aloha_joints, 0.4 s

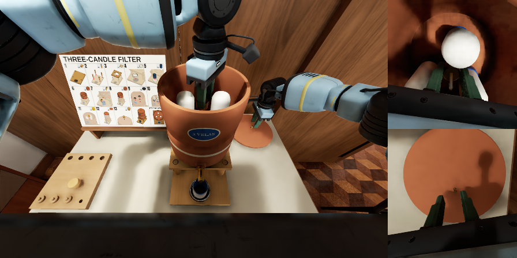R joints 114 32 -117 60 -76 67 -65, 626 -315 55, 0 -1 -100, 100 0 0, 31. L joints 136 6 -93 82 111 -92 -45, 473 -30 322, 0 0 -100, -86 51 0, 31. Torso joints 432. Base. Head 0 51. Camera 177 0 556, 63 0 -78, 0 -100 0
[2.367, 0.108, -1.631, 1.425, 1.942, -1.611, -0.791, 0.28, 1.998, 0.560, -2.045, 1.045, -1.325, 1.175, -1.139, 0.28, 0.432, 0.000, 0.000, 0.000, 0.001, 0.888]

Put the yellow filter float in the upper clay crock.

[2.332, 0.115, -1.672, 1.467, 1.913, -1.550, -0.772, 0.19, 1.998, 0.560, -2.045, 1.045, -1.325, 1.175, -1.139, 0.28, 0.432, 0.000, 0.000, 0.000, 0.002, 0.888]
